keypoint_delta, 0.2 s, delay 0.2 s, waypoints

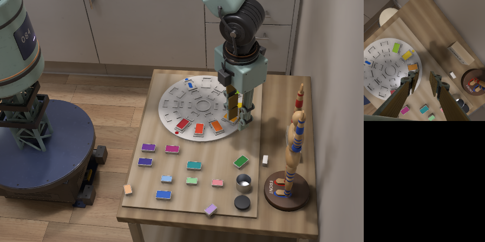R 93 1043 927, -1 100 1, 56 2 -83, 38. Camera 1129, -5 75 66, 100 6 0

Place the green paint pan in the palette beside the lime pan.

R500505448499500494506499500
